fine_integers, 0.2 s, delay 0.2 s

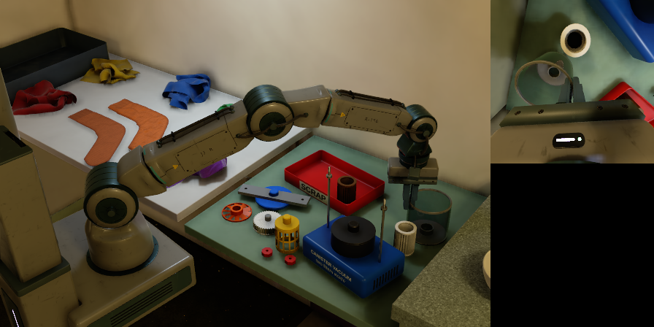R 657 -365 868, 0 -1 -100, -65 76 -1, 4. Base. Camera -426 -1059 1792, 54 65 -54, 75 -66 -5
65654,-36472,86764,-10974,29434,-94,360,0,0,0

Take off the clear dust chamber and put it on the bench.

65580,-36529,86723,-10972,29436,-75,1760,-2,-1,-2
